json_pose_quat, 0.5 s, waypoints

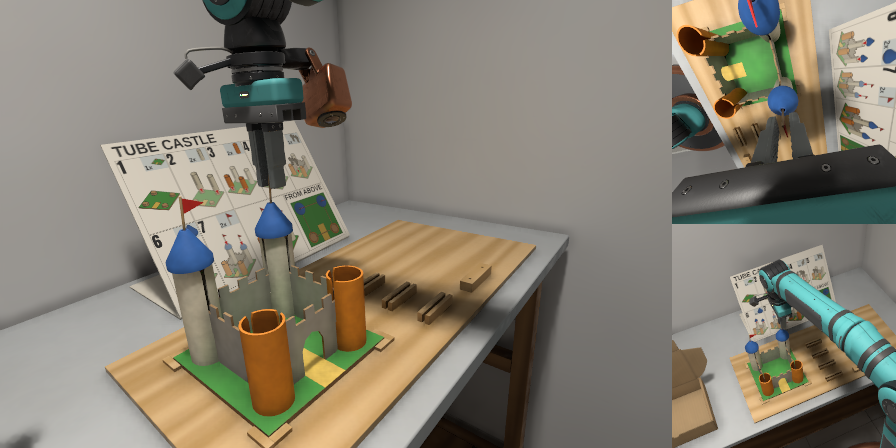R 649 29 215, 0 0 -100, 99 -14 0, 16. Camera 292 397 313, 54 -78 -32, -83 -55 -7
{"arm": {"position": [0.649, 0.029, 0.215], "rotation": [0.000, 0.756, 0.655, -0.001], "gripper": 0.016}}

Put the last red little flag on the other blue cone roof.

{"arm": {"position": [0.615, 0.034, 0.295], "rotation": [0.000, 0.756, 0.655, 0.000], "gripper": 0.057}}
